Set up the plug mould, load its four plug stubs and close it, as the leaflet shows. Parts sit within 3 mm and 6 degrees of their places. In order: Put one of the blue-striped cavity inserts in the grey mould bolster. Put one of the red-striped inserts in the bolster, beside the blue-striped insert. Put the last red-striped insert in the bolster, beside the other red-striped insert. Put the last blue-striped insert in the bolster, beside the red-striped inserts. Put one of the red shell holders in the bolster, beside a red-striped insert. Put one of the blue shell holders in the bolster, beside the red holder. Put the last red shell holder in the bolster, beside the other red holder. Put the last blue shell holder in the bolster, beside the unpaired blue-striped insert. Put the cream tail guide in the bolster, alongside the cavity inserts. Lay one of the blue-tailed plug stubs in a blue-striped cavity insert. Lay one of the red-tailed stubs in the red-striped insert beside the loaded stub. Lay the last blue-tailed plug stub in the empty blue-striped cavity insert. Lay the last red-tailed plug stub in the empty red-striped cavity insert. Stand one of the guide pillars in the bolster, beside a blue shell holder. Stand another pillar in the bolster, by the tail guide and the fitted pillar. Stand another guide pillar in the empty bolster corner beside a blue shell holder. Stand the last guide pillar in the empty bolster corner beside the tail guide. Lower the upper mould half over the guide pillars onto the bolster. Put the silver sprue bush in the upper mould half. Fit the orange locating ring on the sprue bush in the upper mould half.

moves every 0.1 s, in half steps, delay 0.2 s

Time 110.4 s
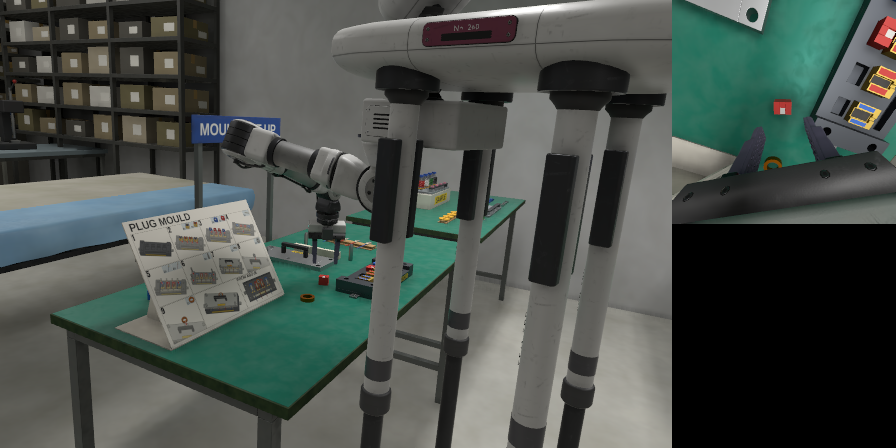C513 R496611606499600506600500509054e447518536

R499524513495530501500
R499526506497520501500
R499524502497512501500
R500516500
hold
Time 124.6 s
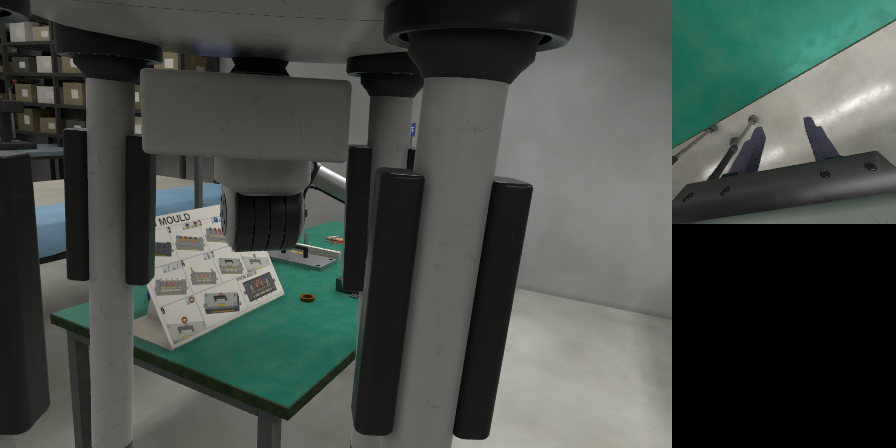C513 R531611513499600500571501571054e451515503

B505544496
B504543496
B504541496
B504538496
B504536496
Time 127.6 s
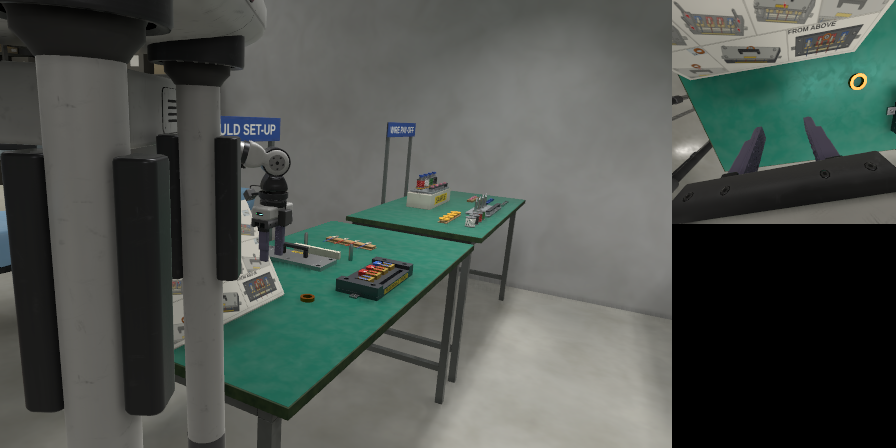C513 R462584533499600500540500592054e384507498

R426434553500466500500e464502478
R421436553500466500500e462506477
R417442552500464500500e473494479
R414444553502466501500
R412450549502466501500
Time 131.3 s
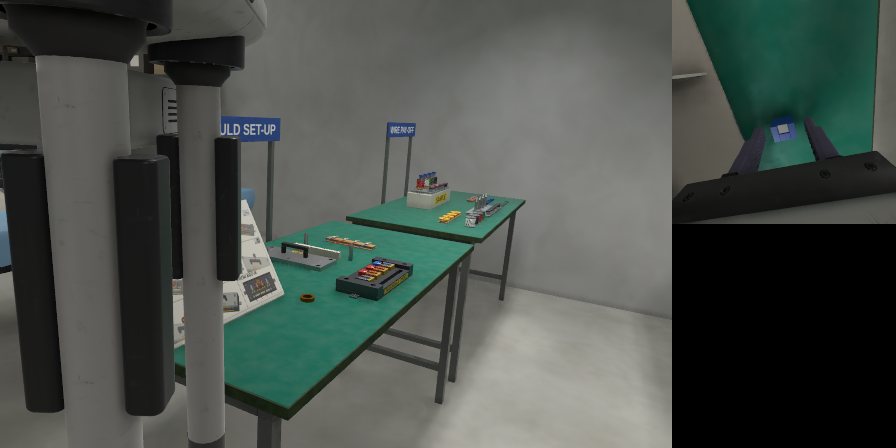C513 R380625561500600500412500548054e354536481

R500500500500500500500
hold
R500500500500500500460
hold
hold
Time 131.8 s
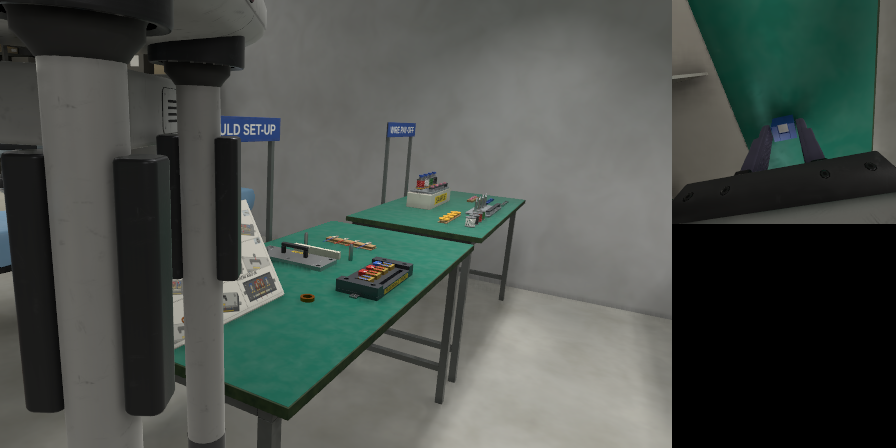C513 R380625561500600500412500548030e354536481

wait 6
R499502502
hold
hold
R499486502
R500466500
R492442493500496500500
R483432482500492500500
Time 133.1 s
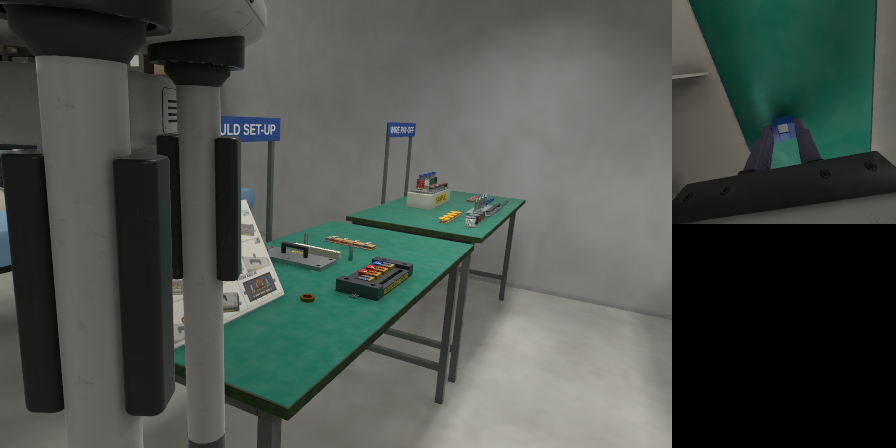C513 R380624561500600499412500548029e354536481

R463434464500490500500
R448448447500488500500
R434466435500488500500
R430478430500488500500
R429490429500488500500
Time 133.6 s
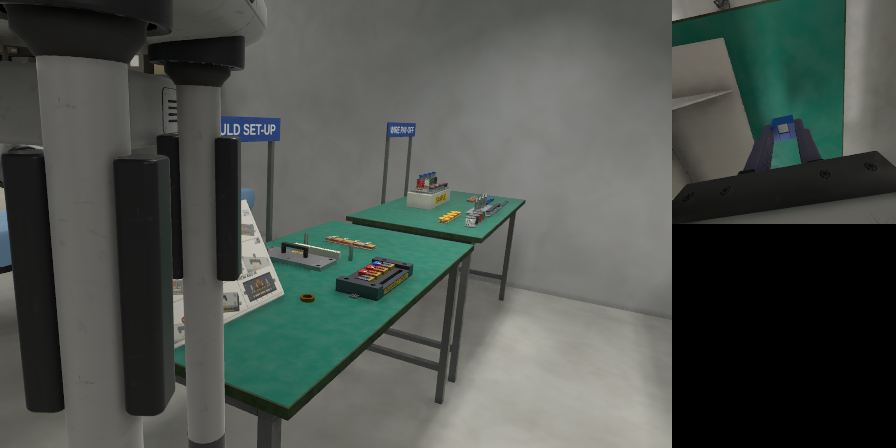C513 R372608553500600500409500541029e348526472

R432496431500488500500
R440500438500490500500
R448500447500492500500
R460500462498494499500
R473500474498496499500
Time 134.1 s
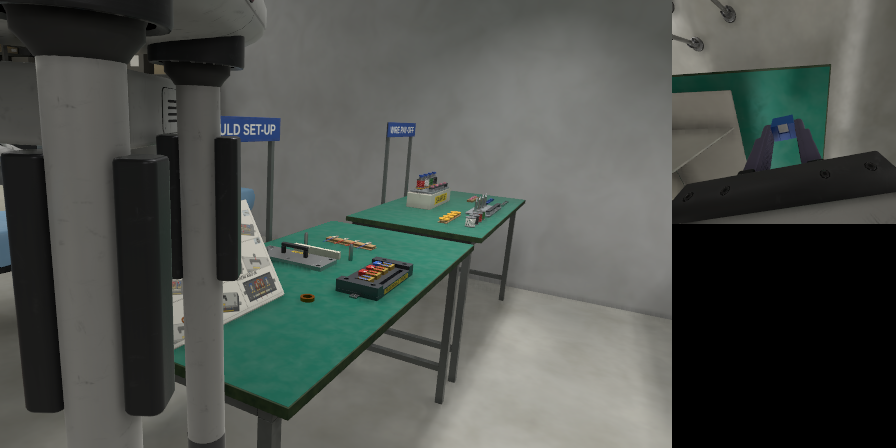C513 R355606535500600501405500532029e338521452

R487500487
R496500495500498500500
hold
hold
hold
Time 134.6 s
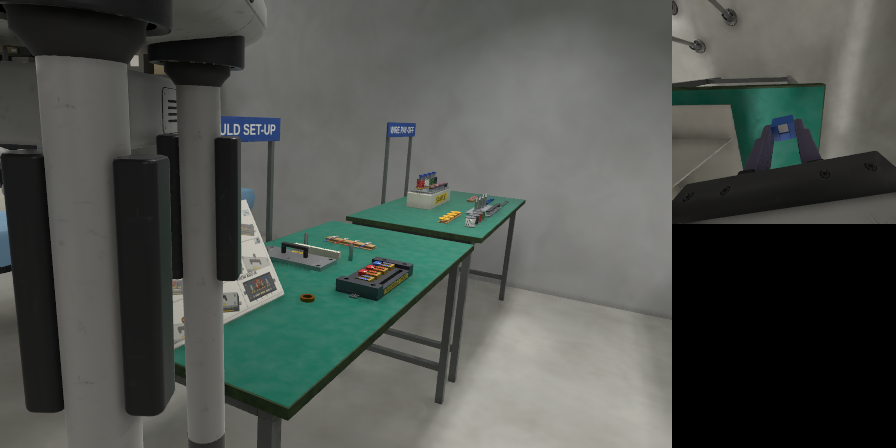C513 R350606530500600500404500529029e336520446

B499498501
B499496504
B498493507
B497489511
B495486514
B494483516
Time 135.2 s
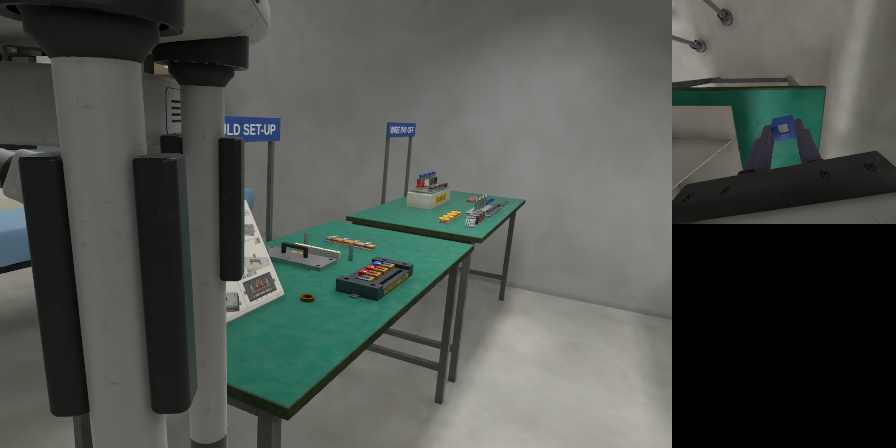C513 R350607529500600500404500528029e337520444

B494481519
B493478522
R500500500 B492475525
B491472527
B491470530
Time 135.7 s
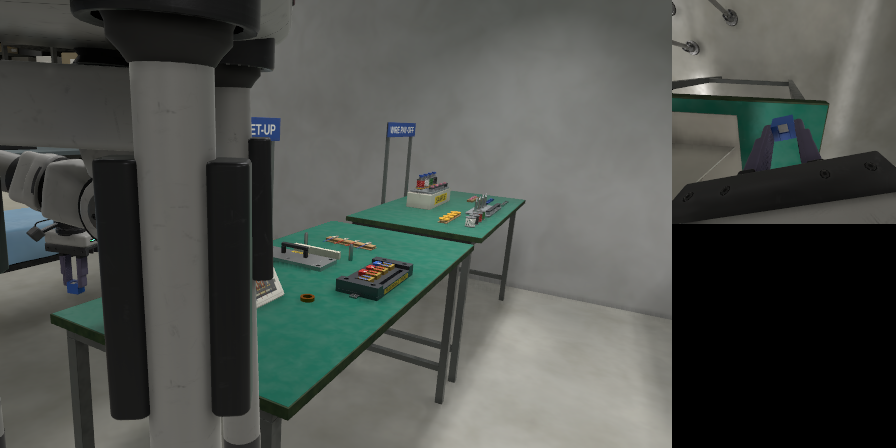C513 R348607520500600500402500521029e341520436

B490467532
B490465534
B489463536
B489461538
B488459540
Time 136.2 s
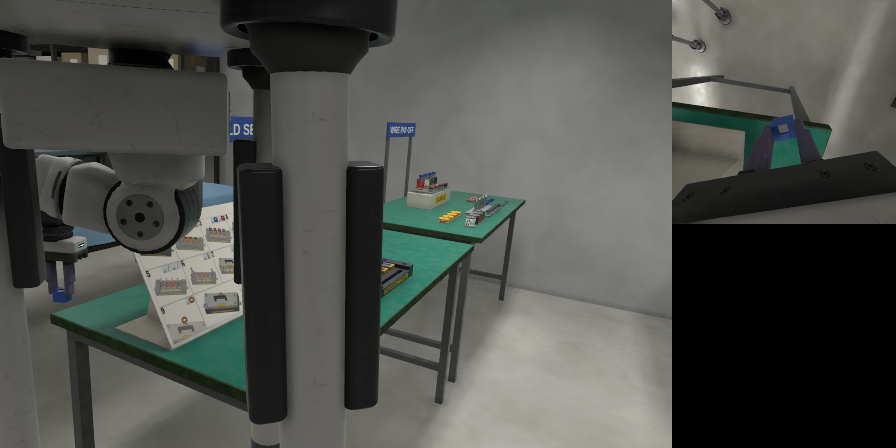C513 R348607508500600500401500511029e350521423

B487458542
B487456543
B487455544
B487454545
B486453546
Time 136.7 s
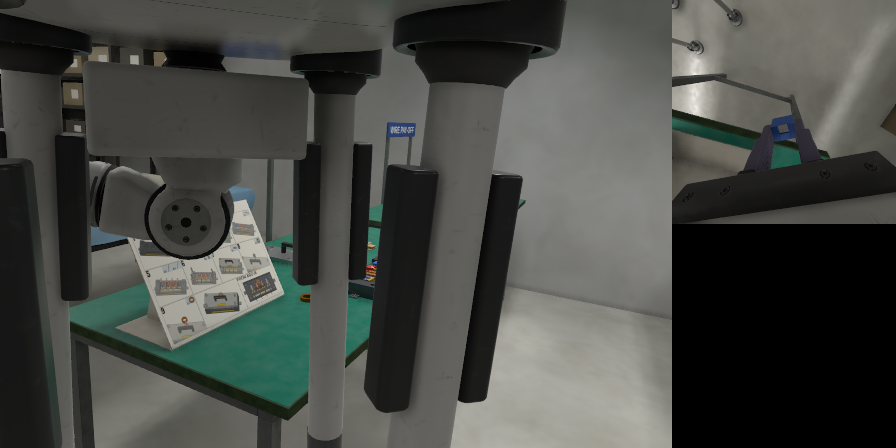C513 R349606488500600500400500495029e363520406

B486452547
B486452547
B486452547
B486452547
B486452547
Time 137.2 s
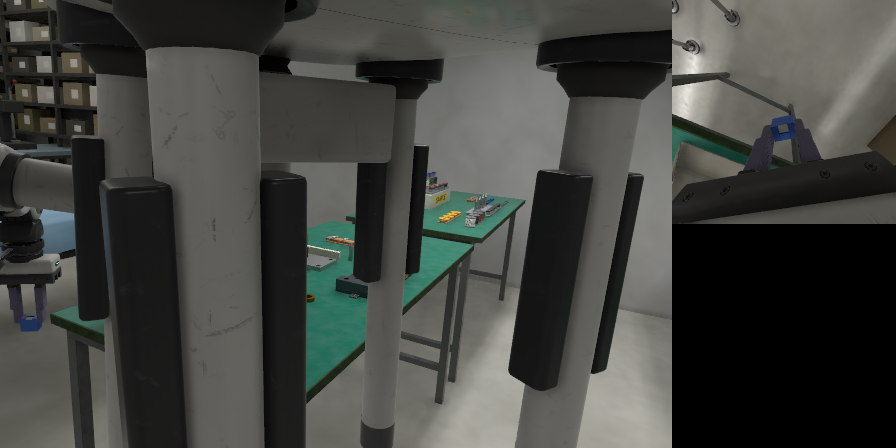C513 R354606468500600500402500478029e381520390

B487452547
B487452547
B487453546
B486455544
B487456543
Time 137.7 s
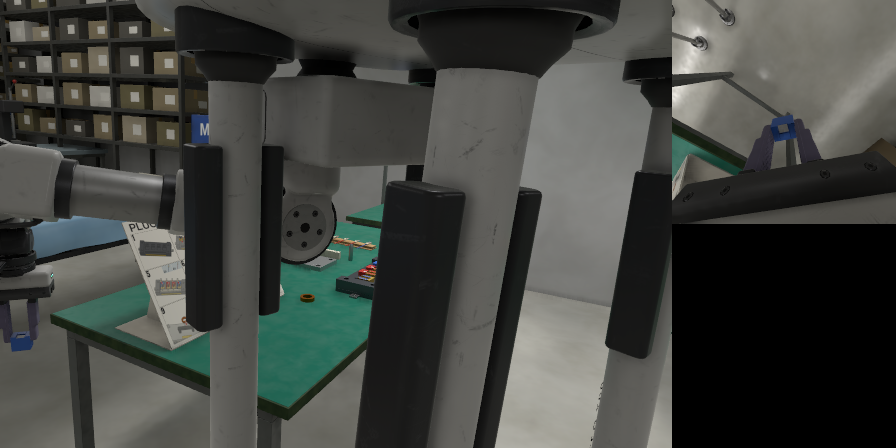C513 R362606450500600500407500462029e403520377

B487458542
B488459540
B488461538
B489462537
B490465535
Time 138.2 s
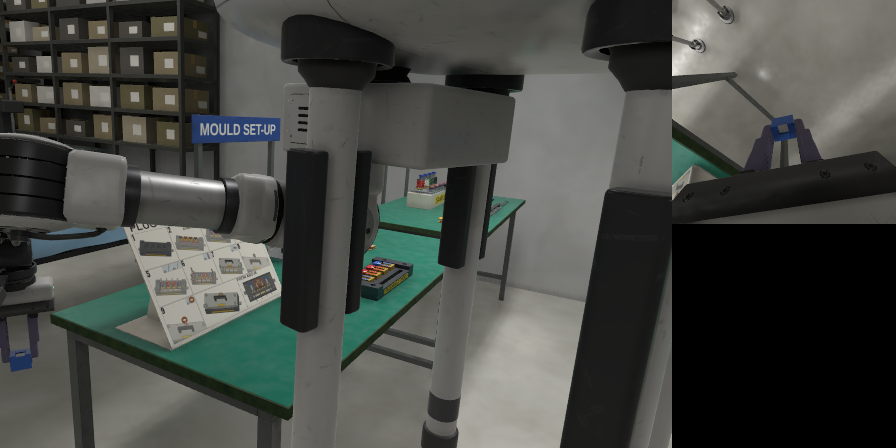C513 R372606434500600500414500449029e424520368

B490467533
B490469530
B491472528
B492475525
B493477522
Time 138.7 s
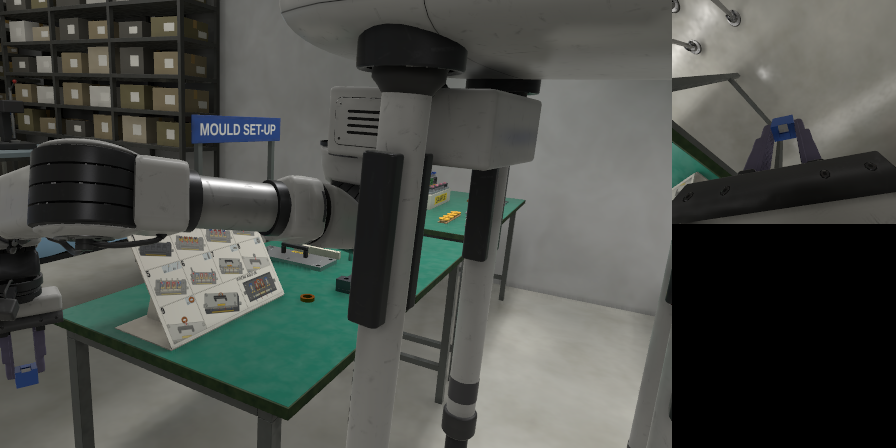C513 R382606423500600500421500439029e441520363

B494480520
B495483517
B495486514
B496489511
B497492508
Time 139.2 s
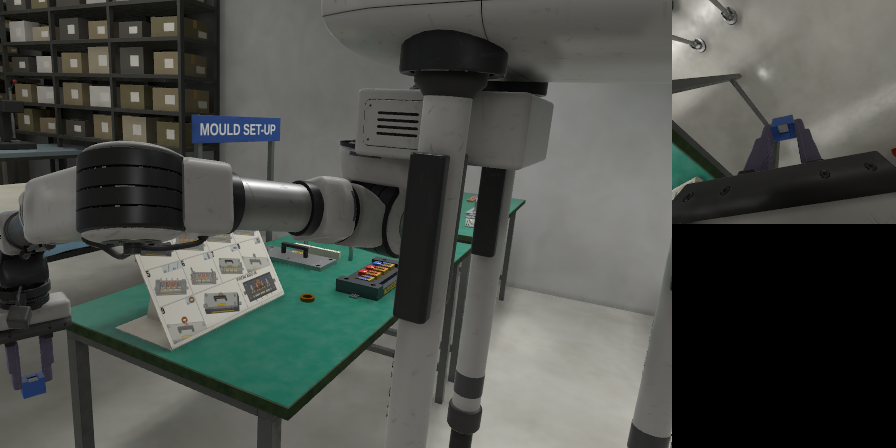C513 R388606417500600500426500433029e452520361

B499495505
hold
B500499500
B500497500
B500495501
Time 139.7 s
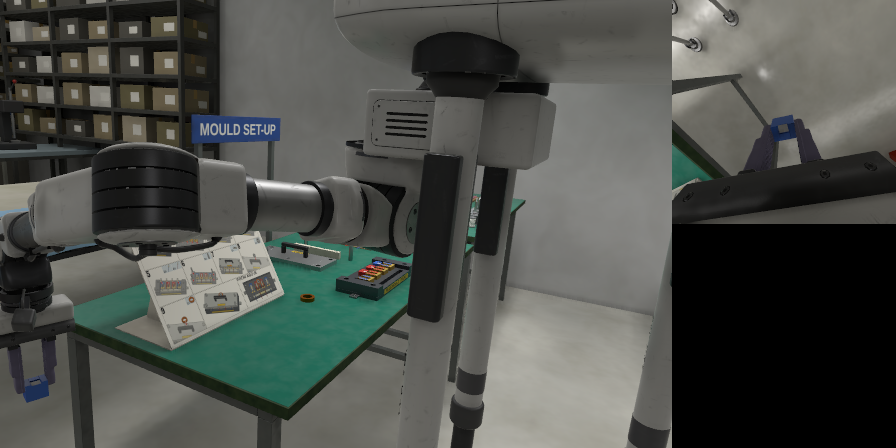C513 R390606415500600500427500431029e456520361

B500493501
B499491501
B499488501
B499486502
B499485502
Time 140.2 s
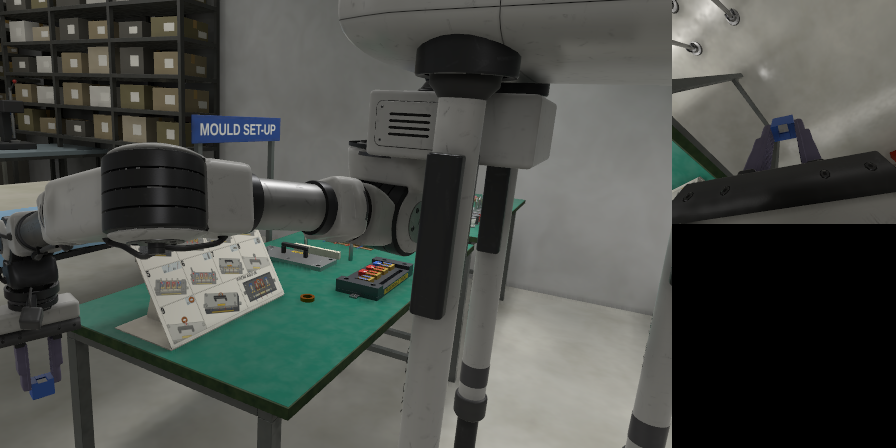C513 R391607417500600500427500431029e458520363

B499483502
B500481502
B500479502
B499478502
B498476503
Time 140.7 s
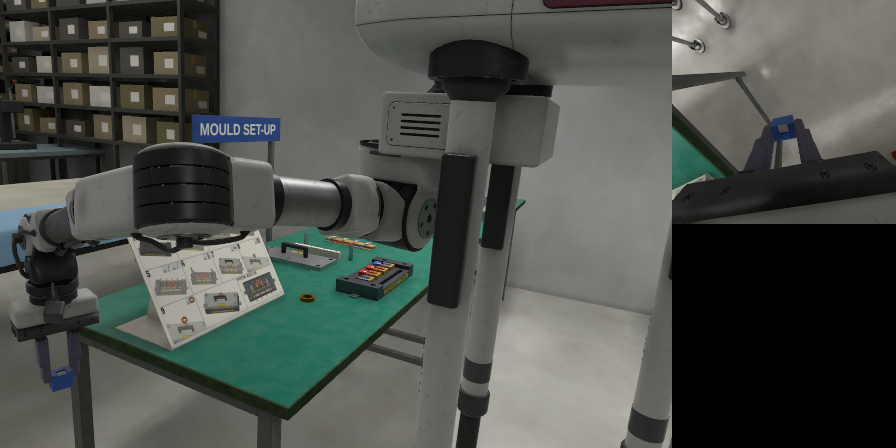C513 R396606423500600500428500431029e462520369

B499474504
B499472504
B499470503
B499469503
B499467504
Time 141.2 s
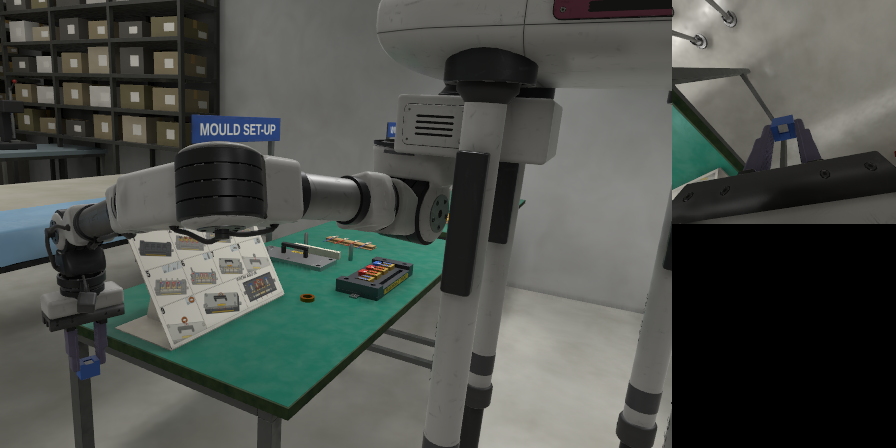C513 R402606432500600500429500430029e469520379

B498466504
B498464504
B498463504
B499462505
B499461505
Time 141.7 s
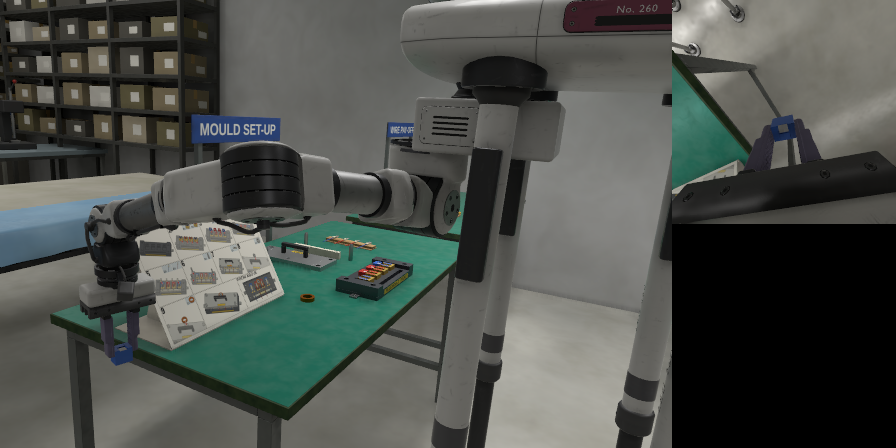C513 R411606446500600500430500429029e478520393

B499459505
B498458505
B498457505
B498456505
B498455505
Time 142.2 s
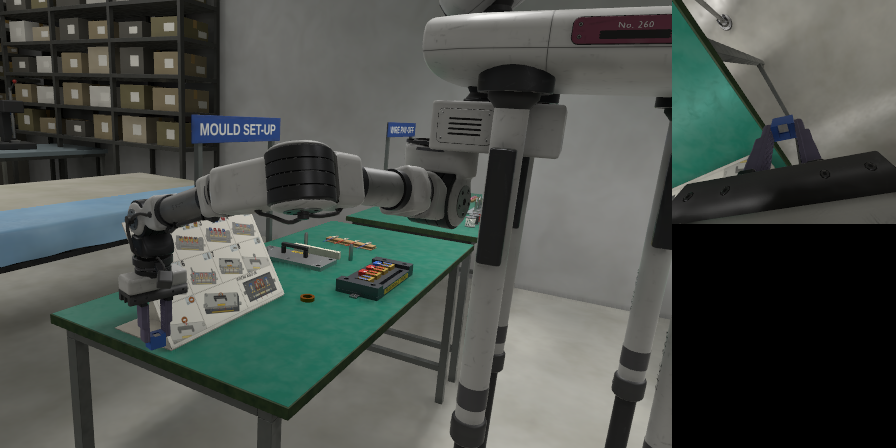C513 R420606459500600500431500428029e489520409

B498455505
B498454505
B499453506
B499452506
B498452506
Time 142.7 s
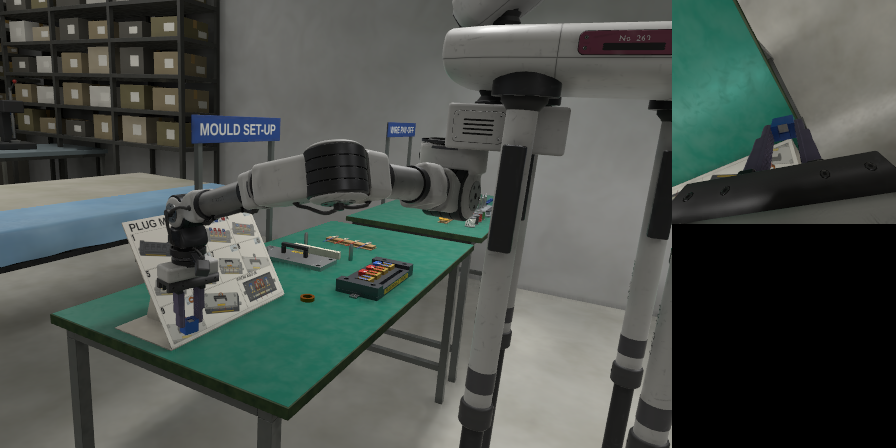C513 R432606478500600500432500426029e500520427

B498452505
B498452506
B498451506
B498451506
B498451505
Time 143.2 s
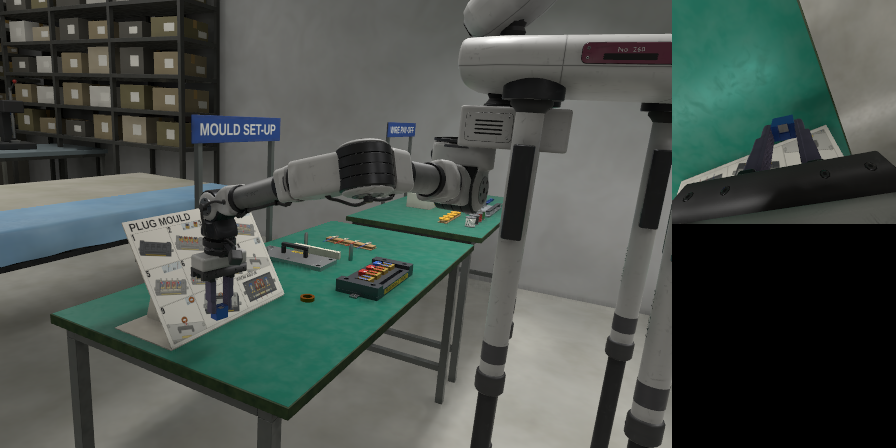C513 R443606497500600500434500425029e512520448

B498451506
B498451506
B498452506
B498452505
B498452506
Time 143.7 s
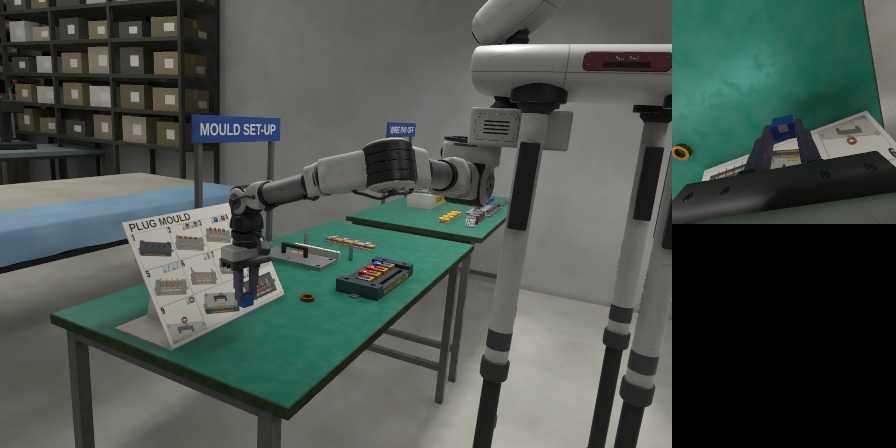C513 R453606516500600500435500424029e524520468

B498452506
B498453506
B498454505
B499455505
B499455505
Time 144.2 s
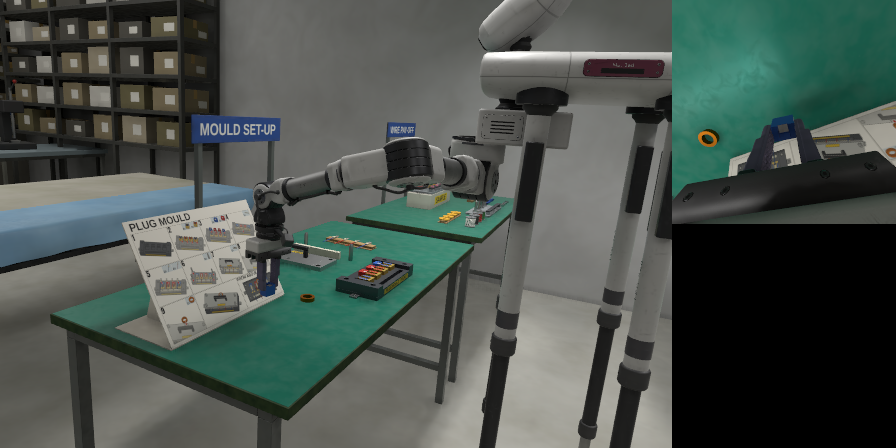C513 R464606535500600500437500422029e536520489

B498456505
B498457505
B498458505
B499459505
B499460505
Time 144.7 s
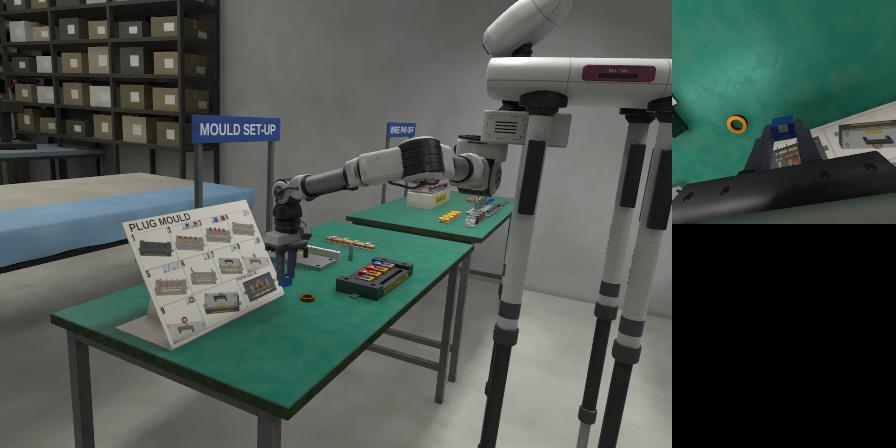C513 R473606553500600500438500421029e546520508

B499462505
B498463504
B498464504
B498465504
B499467504
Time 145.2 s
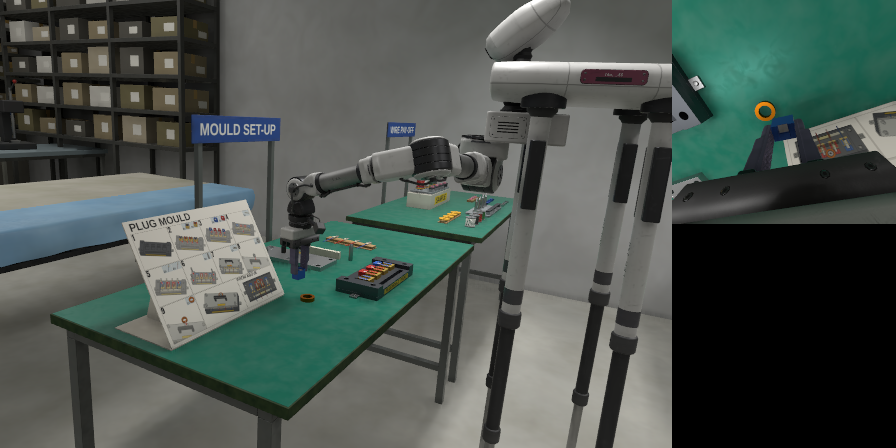C513 R480606568500600500440500420029e554520525

B499469504
B499471504
B499472503
B499474503
B499475503
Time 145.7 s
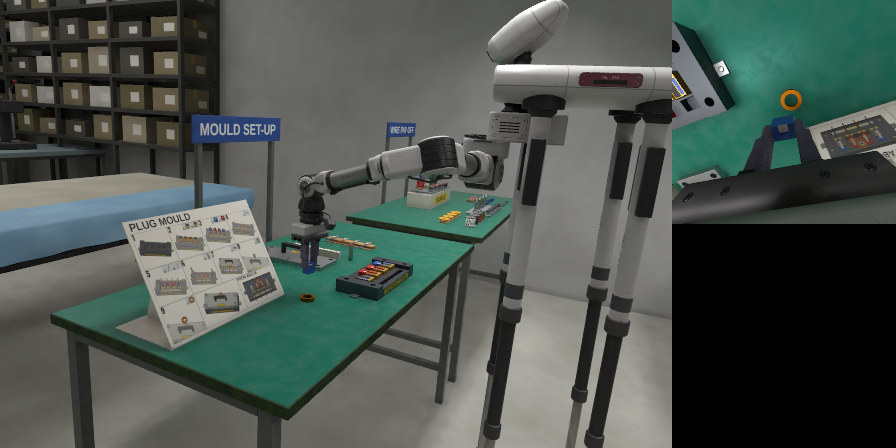C513 R486607580500600500441500419029e561520539

B499477503
B499479502
B499481502
B499483502
B499485502
